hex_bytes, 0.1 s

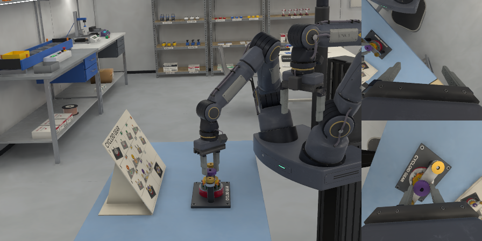R 74 670 1559, 0 100 -1, -82 0 -57, 43. L 333 393 1299, 0 100 0, 65 0 -76, 110. Base. Camera 775, -1 29 96, 100 5 0

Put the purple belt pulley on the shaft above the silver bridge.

800800815800800800855800800800800800800000800800800
